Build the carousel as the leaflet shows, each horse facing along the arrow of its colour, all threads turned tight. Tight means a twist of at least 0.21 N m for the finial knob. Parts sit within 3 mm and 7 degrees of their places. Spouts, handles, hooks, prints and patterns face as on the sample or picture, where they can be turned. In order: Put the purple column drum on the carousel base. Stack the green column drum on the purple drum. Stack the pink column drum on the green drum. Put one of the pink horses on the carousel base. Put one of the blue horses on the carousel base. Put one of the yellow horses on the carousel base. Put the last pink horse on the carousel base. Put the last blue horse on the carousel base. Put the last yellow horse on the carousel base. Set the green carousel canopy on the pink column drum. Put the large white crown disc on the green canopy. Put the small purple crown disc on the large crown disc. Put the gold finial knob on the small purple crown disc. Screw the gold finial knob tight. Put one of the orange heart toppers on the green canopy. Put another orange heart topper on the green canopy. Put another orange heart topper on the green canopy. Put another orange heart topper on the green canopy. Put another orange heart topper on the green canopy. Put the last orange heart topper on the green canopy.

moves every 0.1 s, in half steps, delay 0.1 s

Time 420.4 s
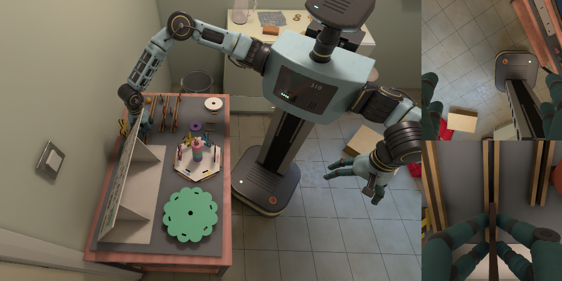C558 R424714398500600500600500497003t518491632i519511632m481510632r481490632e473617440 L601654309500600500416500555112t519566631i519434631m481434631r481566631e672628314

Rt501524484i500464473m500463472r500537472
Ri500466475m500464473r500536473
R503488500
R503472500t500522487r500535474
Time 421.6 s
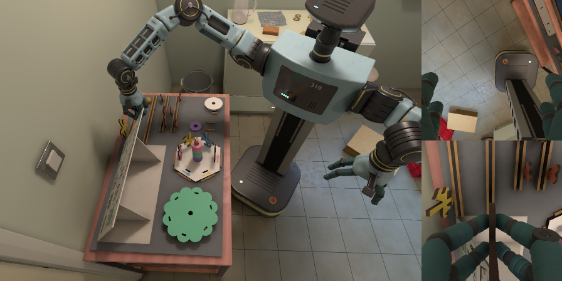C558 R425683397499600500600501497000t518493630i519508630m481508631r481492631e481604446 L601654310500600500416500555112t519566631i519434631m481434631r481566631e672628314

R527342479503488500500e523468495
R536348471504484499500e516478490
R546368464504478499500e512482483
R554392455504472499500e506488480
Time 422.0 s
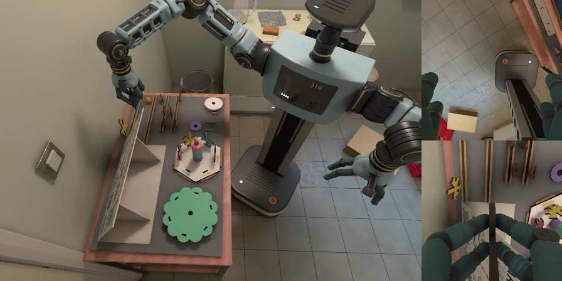C558 R429657394499600501600501503000t518493630i519508630m481508631r481492631e485598446 L601654309500600500416500555112t519566631i519434631m481434631r481566631e672628314

R564430446506464500500e506490477
R577468433508454500500e503492475
R586510427510448502500e495502474
R587546426510446502500e490508476
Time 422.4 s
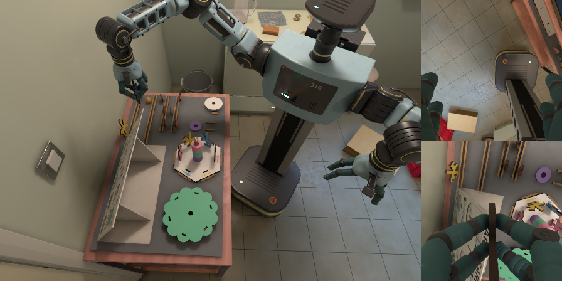C558 R438644386498600504598501522000t518493630i519508630m481508631r481492631e487596443 L601654310500600500416500555112t519566631i519434631m481434631r481566631e672628314

R586580427508446503500e480522477
R584606429506446503500e476526470
R583622430506446503500e478526460
R583630430506448503500e475534449
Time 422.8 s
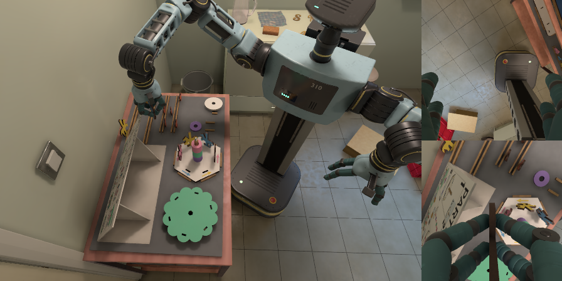C558 R451654374494599509587500549000t518493630i519508630m481508631r481492631e485598439 L601654309500600500416500555112t519566631i519434631m481434631r481566631e672628314

R584634429504450504500e470546440
R584634429504452504500e473550429
R580634433503456503500
R573632440500462503500e487548421
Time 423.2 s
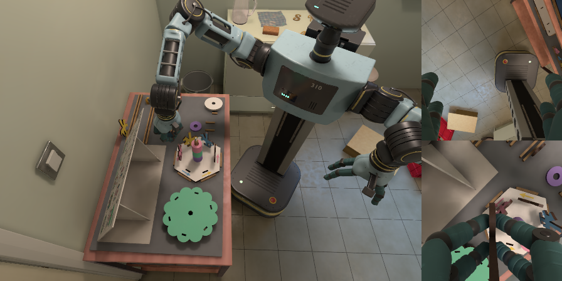C558 R464675362489599511570500572000t518493630i519508630m481508631r481492631e481604430 L601654309500600500416500555112t519566631i519434631m481434631r481566631e672628314

R559630454499472501500e487554429
R541630468499482501500e488558439
R526618483499490499500
R511596494
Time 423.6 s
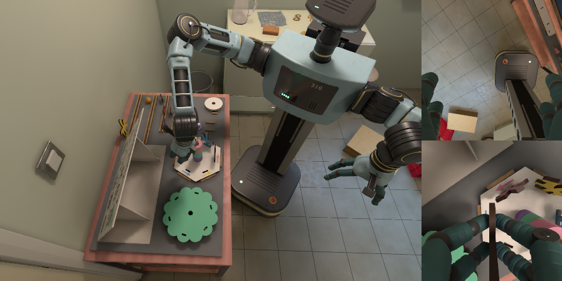C558 R474696353485598511556500583000t518493630i519508630m481508631r481492631e479611418 L601654309500600500416500555112t519566631i519434631m481434631r481566631e672628314

R506566500
R503536503
hold
hold
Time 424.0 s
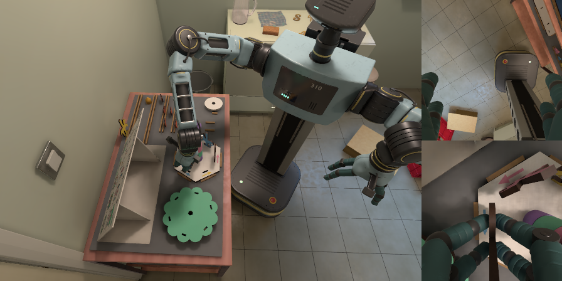C558 R475708352486598510554499584000t518493630i519508630m481508631r481492631e478616413 L601654309500600500416500555112t519566631i519434631m481434631r481566631e672629314

hold
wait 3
R499500501
R497500503
hold
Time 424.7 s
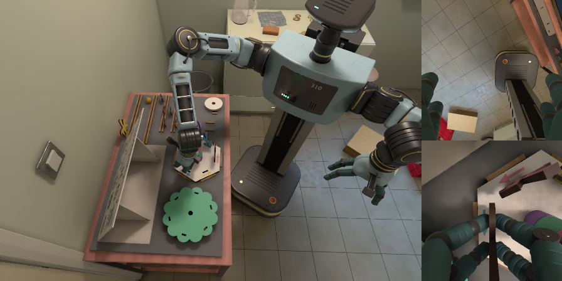C558 R475709352486598510554500584000t518493630i519508630m481508631r481492631e478617413 L601654309500600500416500555112t519566631i519434631m481434631r481566631e672629314

hold
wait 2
R503500500
R504504499501498499500t500521488i501466475m501464473
R504508496501498496500
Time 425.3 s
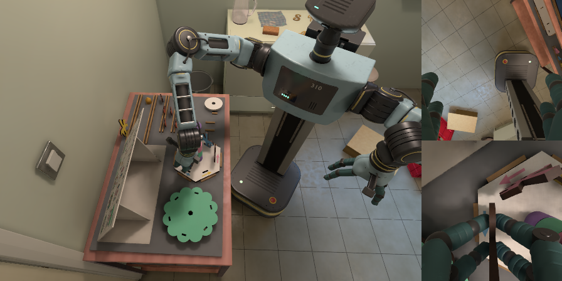C558 R475709352486598510554500584000t518493630i519508630m481508631r481492631e478617413 L601654309500600500416500555112t519566631i519434631m481434631r481566631e672629314

R503510497
R501510499
R506506500
R510502502
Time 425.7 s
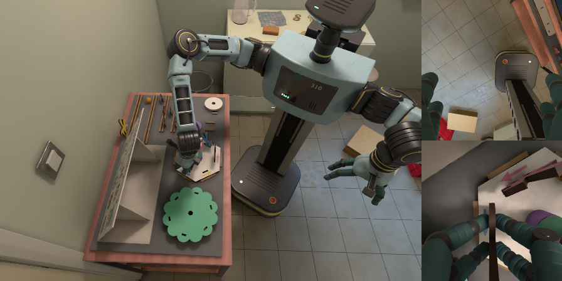C558 R475711351487599510554498584000t518493630i519508630m481508631r481492631e478618412 L601654309500600500416500555112t519566631i519434631m481434631r481566631e672629314

R514502500
R516502499
R516502499
R516502499
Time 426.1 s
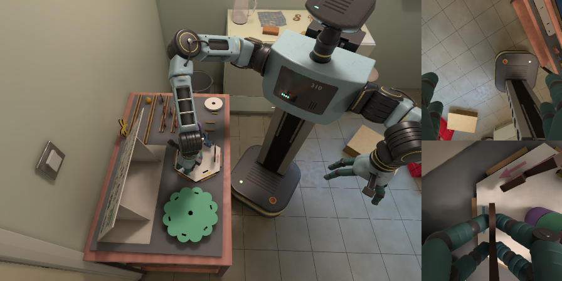C558 R477711351487599510554498584000t518493630i519508630m481508631r481492631e478618411 L601654309500600500416500555112t519566631i519434631m481434631r481566631e672629314

R514502500
R508504500499500496500
R503504500494500491500
R496504504492500486500
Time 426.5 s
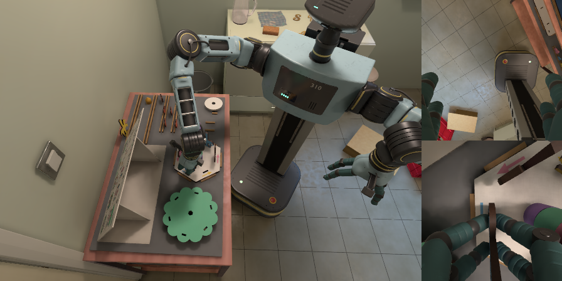C558 R478711351487599510554498584000t518493630i519508630m481508631r481492631e479617410 L601654309500600500416500555112t519566631i519434631m481434631r481566631e672629314

R491506506487500481500
R489508508488500479500
R489510508489500483500
R490514507492500486500
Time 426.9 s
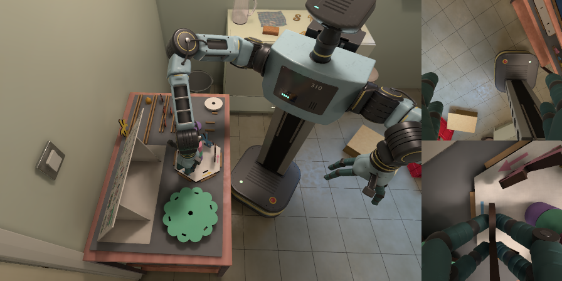C558 R477712351495600505553498585000t518493630i519508630m481508631r481492631e476619415 L601654309500600500416500555112t519566631i519434631m481434631r481566631e672629314

R494516506
R497514503497500494500
hold
R500506503
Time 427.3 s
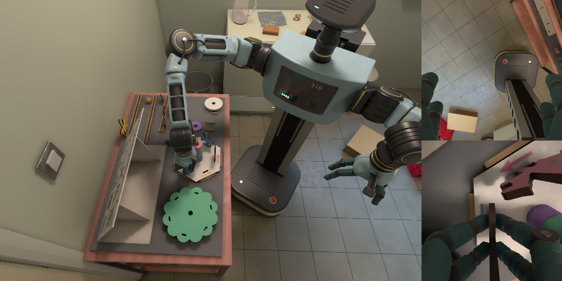C558 R476714351501600502553498585000t518493630i519508630m481508631r481493631e474622418 L601654309500600500416500555112t519566631i519434631m481434631r481566631e672629314

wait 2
R500504503t500513493i501478487m501476486r501524486
R500502503t500502499i500496498m500496498r500504498
Rt500498500i500502500m500502500r500498500
R500500503t500496500i500504500m500504500r500496500
R500498503t500492500i500508500m500509500r500491500
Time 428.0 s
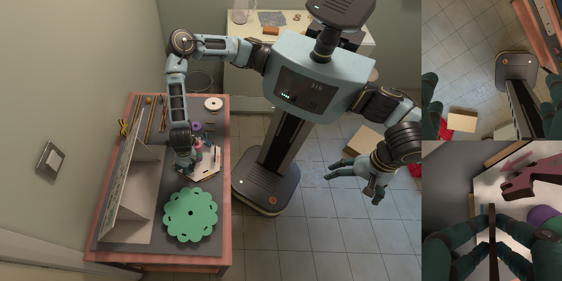C558 R476714351502600501553498585002t518491630i519510631m481509631r481491631e474622418 L601654309500600500416500555112t519566631i519434631m481434631r481566631e672629314

R500494503t500489500i500510500m500511499r500489499
R500482503t500493501i500507501m500508500r500492500
R501464501i500504500m500503500r500496500
R501430501i500501500e501480521
